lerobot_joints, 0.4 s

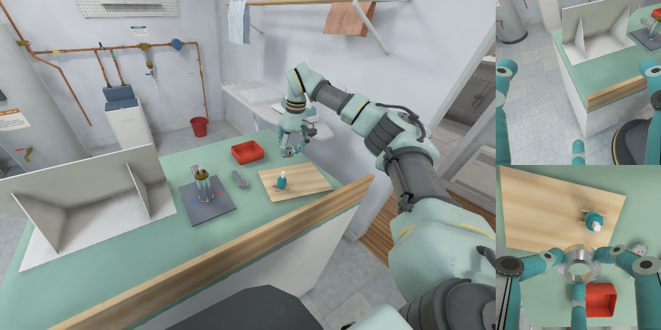R joints 90 50 -77 71 -141 129 92, 566 -410 163, 0 0 -100, 46 89 0, 43, tips 0 -28 146, 26 15 146, -27 16 146. L joints 153 27 74 124 -65 -134 4, 211 501 331, 82 -26 -51, -4 -92 40, 142, tips 0 82 147, 71 -41 147, -71 -41 147. Torso joints 370. Base. Head -25 39. Camera 103 -36 556, 71 -33 -63, -42 -91 0
{"right_j1.pos": 90.3, "right_j2.pos": 49.9, "right_j3.pos": -76.7, "right_j4.pos": 70.9, "right_j5.pos": -140.5, "right_j6.pos": 128.7, "right_j7.pos": 92.0, "right_grip.pos": 30, "right_thumb_x.pos": 0.0, "right_thumb_y.pos": -27.7, "right_thumb_z.pos": 146.2, "right_index_x.pos": 26.1, "right_index_y.pos": 15.4, "right_index_z.pos": 145.8, "right_middle_x.pos": -26.5, "right_middle_y.pos": 15.9, "right_middle_z.pos": 146.0, "left_j1.pos": 153.3, "left_j2.pos": 26.6, "left_j3.pos": 74.0, "left_j4.pos": 123.7, "left_j5.pos": -65.0, "left_j6.pos": -134.2, "left_j7.pos": 3.7, "left_grip.pos": 100, "left_thumb_x.pos": 0.0, "left_thumb_y.pos": 82.0, "left_thumb_z.pos": 146.6, "left_index_x.pos": 71.1, "left_index_y.pos": -41.0, "left_index_z.pos": 146.5, "left_middle_x.pos": -71.1, "left_middle_y.pos": -41.0, "left_middle_z.pos": 146.5, "t1.pos": 370.1, "forward.pos": 0.0, "left.pos": 0.0, "turn_left.pos": 0.0, "pan.pos": -24.6, "tilt.pos": 38.6}

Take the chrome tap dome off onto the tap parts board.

{"right_j1.pos": 81.2, "right_j2.pos": 54.6, "right_j3.pos": -73.5, "right_j4.pos": 63.2, "right_j5.pos": -138.5, "right_j6.pos": 118.1, "right_j7.pos": 90.8, "right_grip.pos": 20, "right_thumb_x.pos": 0.0, "right_thumb_y.pos": -0.7, "right_thumb_z.pos": 133.2, "right_index_x.pos": -6.9, "right_index_y.pos": -2.6, "right_index_z.pos": 125.8, "right_middle_x.pos": 5.5, "right_middle_y.pos": -6.1, "right_middle_z.pos": 125.9, "left_j1.pos": 153.3, "left_j2.pos": 26.6, "left_j3.pos": 74.0, "left_j4.pos": 123.7, "left_j5.pos": -65.0, "left_j6.pos": -134.2, "left_j7.pos": 3.8, "left_grip.pos": 100, "left_thumb_x.pos": 0.0, "left_thumb_y.pos": 82.0, "left_thumb_z.pos": 146.6, "left_index_x.pos": 71.1, "left_index_y.pos": -41.1, "left_index_z.pos": 146.5, "left_middle_x.pos": -71.1, "left_middle_y.pos": -41.0, "left_middle_z.pos": 146.5, "t1.pos": 370.1, "forward.pos": 0.0, "left.pos": -0.2, "turn_left.pos": 0.0, "pan.pos": -24.6, "tilt.pos": 38.6}
